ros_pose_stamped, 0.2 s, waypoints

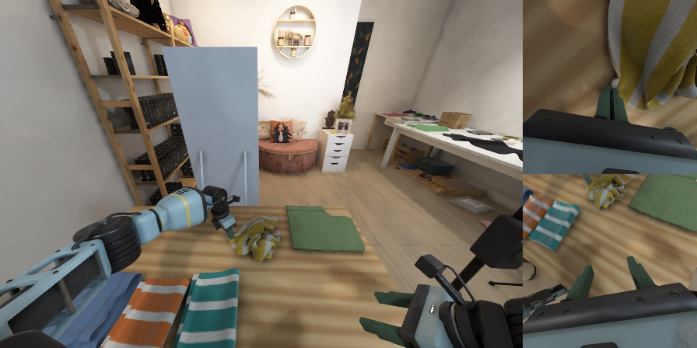R 416 -138 470, 35 55 -76, 84 -54 0, 61. L 643 303 296, 8 -18 -98, -57 -81 11, 4. Base. Head 17 29. Camera 185 27 872, 84 26 -48, 30 -95 0
right_pose: {position: {x: 0.4165, y: -0.1383, z: 0.4696}, orientation: {x: -0.824, y: -0.449, z: -0.304, w: 0.166}}
right_gripper: {position: 0.0608}
left_pose: {position: {x: 0.6426, y: 0.3032, z: 0.2962}, orientation: {x: 0.949, y: -0.298, z: 0.065, w: 0.076}}
left_gripper: {position: 0.0035}
base: {forward: 0.0000, left: 0.0000, turn_left: 0.000}
head: {pan: 0.301, tilt: 0.501}

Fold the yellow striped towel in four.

right_pose: {position: {x: 0.4168, y: -0.1381, z: 0.4695}, orientation: {x: -0.824, y: -0.449, z: -0.304, w: 0.166}}
left_pose: {position: {x: 0.6450, y: 0.3021, z: 0.3117}, orientation: {x: 0.945, y: -0.312, z: 0.075, w: 0.054}}
left_gripper: {position: 0.0043}
base: {forward: 0.0000, left: -0.0001, turn_left: 0.000}
